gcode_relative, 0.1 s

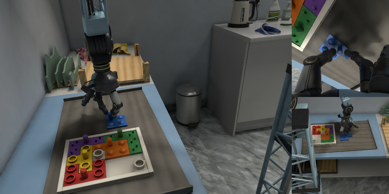R 534 -388 56, 0 1 -100, 64 -77 0, 24, tips 0 -25 176, 30 124 157, 0 23 178, -30 122 159. Camera 507 384 506, -14 -87 -46, -98 20 -6

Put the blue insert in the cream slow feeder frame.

G91 G1 X0.0 Y0.1 Z-1.3 A0.0 B0.0 C0.0 S15.7
M100 (thumb) 0.0 1.3 0.0
M100 (middle) 0.0 -2.1 0.0
